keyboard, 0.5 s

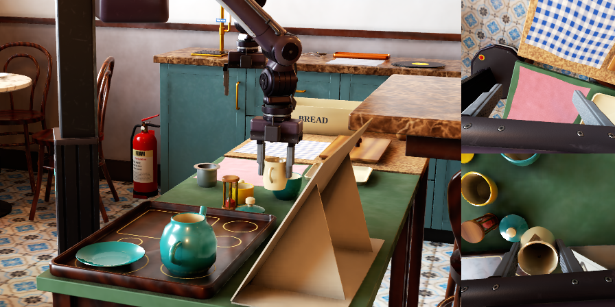R 108 445 1697, 0 100 0, 95 1 -31, 54. L 53 354 2280, 0 100 0, 99 0 -12, 110. Base. Camera 557, 0 23 97, 100 -1 0

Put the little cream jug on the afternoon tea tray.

R> a57 f18 s99 x10
